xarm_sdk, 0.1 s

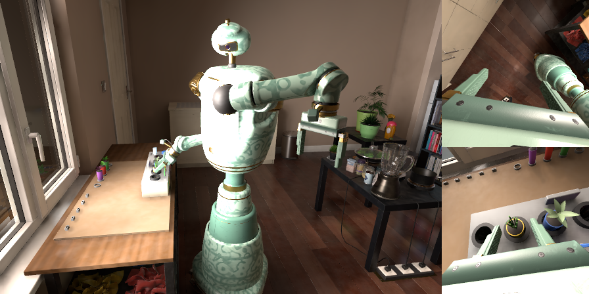R 263 -374 132, 62 -37 -69, -50 -86 1, 62. L 212 581 492, 0 0 -100, 0 -100 0, 110. Base. Camera 878 970 772, -59 -73 -33, -78 62 1
right.set_servo_cartesian([263.1, -373.6, 131.5, 179.1, -46.4, -29.5])
right.set_gripper_position(477)
left.set_servo_cartesian([212.3, 580.5, 492.3, -179.8, 0.2, 0.0])
left.set_gripper_position(850)
base.move(0.0, 0.0, 0.0)

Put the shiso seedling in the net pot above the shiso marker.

right.set_servo_cartesian([262.9, -374.0, 137.5, 179.2, -46.4, -29.6])
left.set_servo_cartesian([212.4, 580.3, 492.4, -179.8, 0.2, 0.0])
base.move(0.1, 0.0, 0.0)
